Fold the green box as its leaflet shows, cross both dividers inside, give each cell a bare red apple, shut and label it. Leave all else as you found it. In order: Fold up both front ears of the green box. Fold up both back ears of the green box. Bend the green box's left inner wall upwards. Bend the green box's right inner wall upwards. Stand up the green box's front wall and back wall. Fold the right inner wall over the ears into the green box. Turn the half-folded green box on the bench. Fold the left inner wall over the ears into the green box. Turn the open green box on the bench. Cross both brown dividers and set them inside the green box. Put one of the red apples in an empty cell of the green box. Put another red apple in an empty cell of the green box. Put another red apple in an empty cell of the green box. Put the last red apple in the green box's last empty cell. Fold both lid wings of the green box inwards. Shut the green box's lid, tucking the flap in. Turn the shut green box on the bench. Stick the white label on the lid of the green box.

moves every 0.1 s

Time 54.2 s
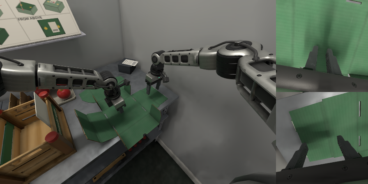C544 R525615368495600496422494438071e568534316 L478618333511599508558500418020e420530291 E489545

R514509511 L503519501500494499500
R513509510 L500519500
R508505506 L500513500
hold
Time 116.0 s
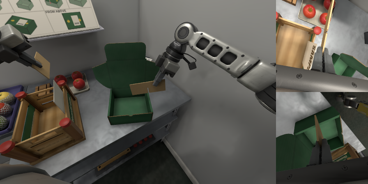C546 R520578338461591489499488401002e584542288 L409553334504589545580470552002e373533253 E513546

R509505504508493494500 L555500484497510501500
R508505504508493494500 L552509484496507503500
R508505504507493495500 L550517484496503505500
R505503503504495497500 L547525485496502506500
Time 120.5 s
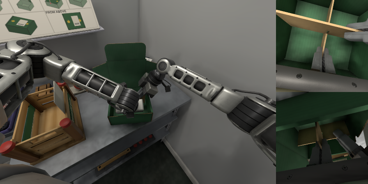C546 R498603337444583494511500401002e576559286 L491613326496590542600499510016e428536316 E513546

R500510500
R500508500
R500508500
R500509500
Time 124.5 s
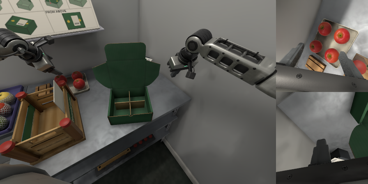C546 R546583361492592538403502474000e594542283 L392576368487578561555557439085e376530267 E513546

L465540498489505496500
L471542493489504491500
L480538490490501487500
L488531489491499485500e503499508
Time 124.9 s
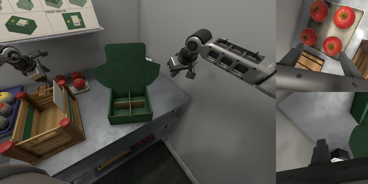C546 R546583361492592538403502474000e594542283 L379593366500588548557539428085e377531269 E513546

Re501498500 L495525490492497483500e503498509
R500500500 L499519492493496483500
L503513497494495483500
L504510498495495484500
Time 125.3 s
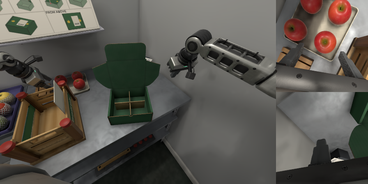C546 R546583361492592538403502474000e594542283 L378602363520590538568516428085e379531274 E513546

L503505500497496490500
hold
L501499500500500499500
hold
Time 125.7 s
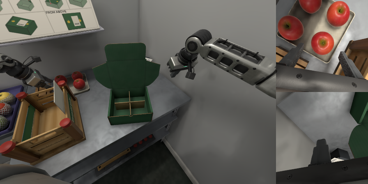C546 R546583361492592538403502474000e594542283 L379603363527589537571507430085e380532276 E513546

hold
L504512504
L508523509
L509528511
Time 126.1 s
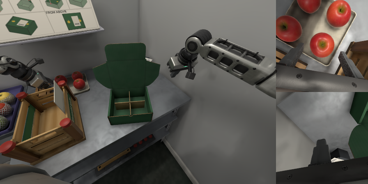C546 R546583361492592538403502474000e594542283 L380608365527589537571507430085e381533279 E513546

L508525511
L505516506
hold
hold
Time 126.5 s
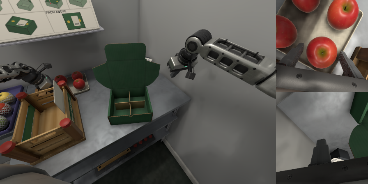C546 R546584361492592538403502474000e594542283 L383615367527589537571507430085e384536284 E513546

L499499500500500500496
hold
L500500501500500500496
hold
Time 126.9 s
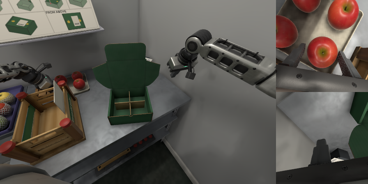C546 R546583361492592538403502474000e594542283 L382615368527589537571507430077e385536284 E513546

L500500500500500500496
hold
L500500499500500500496
hold
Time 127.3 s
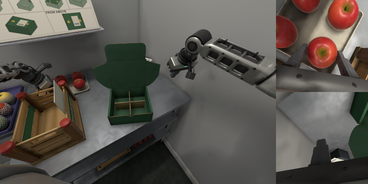C546 R546583361492592538403502474000e594542283 L383615368527589537571507430070e384536284 E513546

L500500500500500500496
hold
L500500500500500500496
L500500500500500500505
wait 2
L500492500
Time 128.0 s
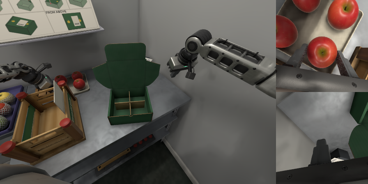C546 R546583361492592538403502474000e594542283 L382615367527589537571507430068e384536284 E513546

L500484501501500501500
L501474502507503502500
L502467502513507504500
L503462501516508506500
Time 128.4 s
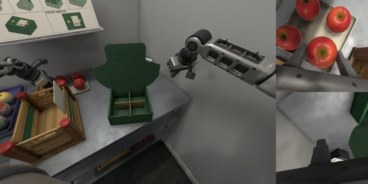C546 R546584361492592538403502474000e594542283 L383605368526586544568517428068e381533277 E513546

L506461501516508506500
L510459500515508507500
L513458499514509508500
L518457496514509509500
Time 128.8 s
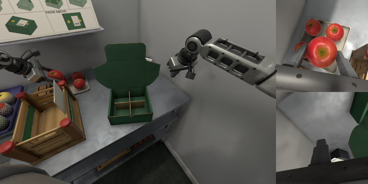C546 R546584361491592538403502474000e594542283 L387588368523577560555540427068e376531265 E513546

L524457493512509510500e495504476
L530458489510510510500e497505480
L535461486507510511500e498504485
L540467482503509511500e500502492
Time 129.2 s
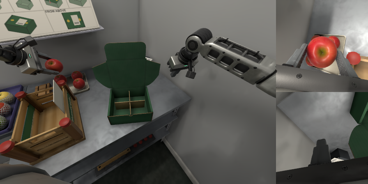C546 R546583361491592538403502474000e594541283 L399569364520571568537558428068e374531255 E513546

L543474479500509511500
L544482477497510511500
L546488475494510510500
L548494474492510510500
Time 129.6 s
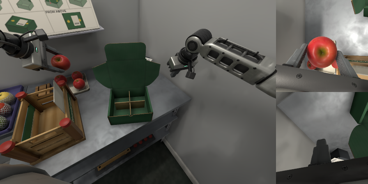C546 R546583361492592538403502474000e594542283 L415561355518575564519561423068e374531257 E513546

L549499474491510511500
L550505476491511511500
L550509478490512510500
L550513481490512510500e517487542
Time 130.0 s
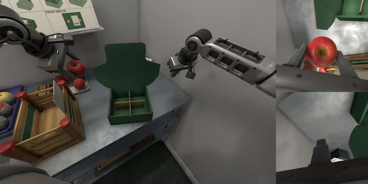C546 R546583361492592538403502474000e594542283 L439562343513586549495550414068e377527270 E513546

L550515485491513510500e523485546
L551517490491513510500e530486550
L550519494492513509500e537489550
L550521499493514509500e541489547
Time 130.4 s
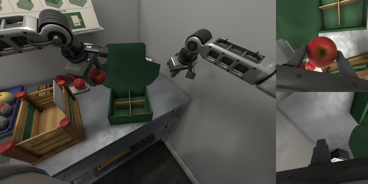C546 R546583361492592538403502474000e594542283 L460570339508593535472536411068e390522291 E513546

L549521503494514508500e547492544
L549520507495514508500
L548521510495514507500
L547522513496514506500
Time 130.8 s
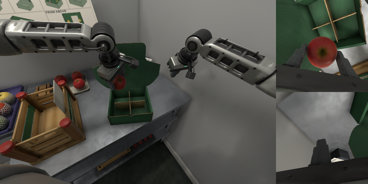C546 R546583361492592538403502474000e594542283 L481579341502597526450523417068e411520308 E513546

L545523516497513506500
L543525519498514506500
L538526519498514505500
L523517512499509503500
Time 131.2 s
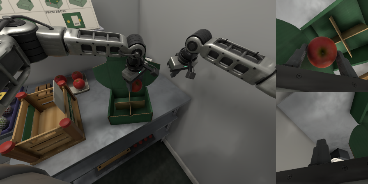C546 R546583361492592538403502474000e594542283 L500590348498598521432514428068e432525317 E513546

hold
L499499502500501499500
L499499501
hold
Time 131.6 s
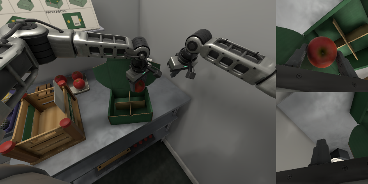C546 R546583361492592538403502474000e594542283 L502592350498598521430513430068e435526317 E513546

L500502500
L500512500
L499525500
L499533500
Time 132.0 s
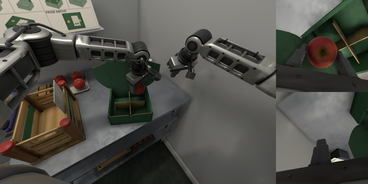C546 R546583361492592538403502474000e594542283 L502597350498598521430513430068e435528318 E513546

L499534500
L495526499
L491516499
L493507499
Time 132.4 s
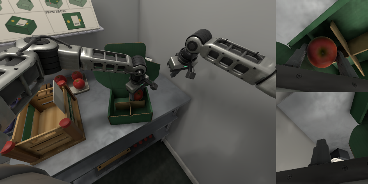C546 R546583361491592538403502474000e594542283 L499609349498598521430513430068e434534317 E513546

L498503500
L504503500
L507504501
L506507501
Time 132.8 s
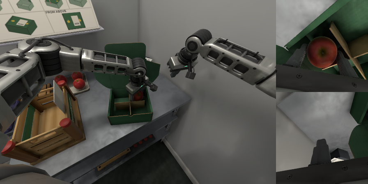C546 R546583361492592538403502474000e594542283 L500611350498598521430513430068e436535317 E513546

L503509500
L500509500
L500506500
L500504499
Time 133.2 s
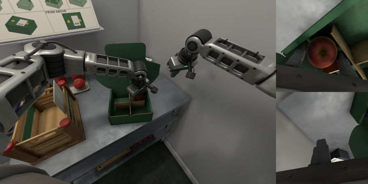C546 R546583361492592538403502474000e594542283 L501614350498598521430513430068e437537317 E513546

hold
hold
L500501500500500500510
L500501500500500500505
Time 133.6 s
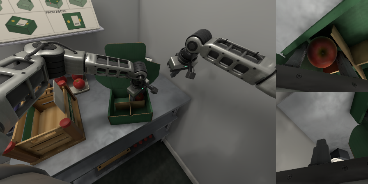C546 R546583361492592538403502474000e594542283 L501614350498598521430514430073e437537318 E513546

hold
hold
L500495500
L499487500
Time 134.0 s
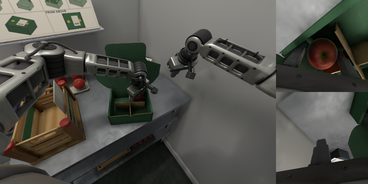C546 R546583361492592538403502474000e594542283 L501614350498598521430514430073e437537317 E513546

L499475500
L500463500
Re500500500 L492458498501503502500e489474499
L477461494503508504500
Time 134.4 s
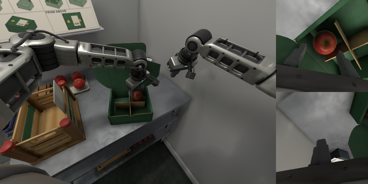C546 R546583361491592538403502474000e594542283 L500600349498598522428514431073e434529317 E513546

L463467490503512505500
L455473489501513507500
L451478489500512508503
L449480490499512509500
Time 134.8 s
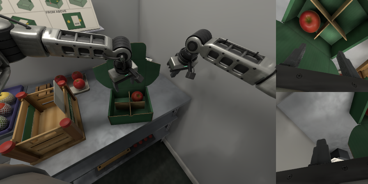C546 R546583361491592538403502474000e594542283 L482588345493596526416508446076e417521312 E513546

L448480492498512510500
L448480494497512511500
L448481496497511511504
L447482498496511511500e472492476
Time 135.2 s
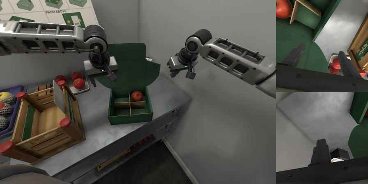C546 R546583361491592538403502474000e594542283 L460579342483595525408494461080e402518302 E513546

L446483502496511512500
L446484506496511512500
L447488512497509511504
L449494519498507510500
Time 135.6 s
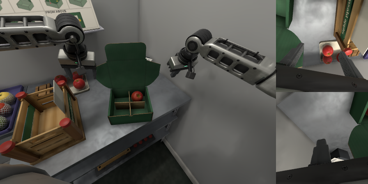C546 R546583361491592538403502474000e594542283 L437572345472593523405477477084e392517292 E513546

L454503526499504508500
L460513532501501505500
L468523536503497502500
L474529537505494499500
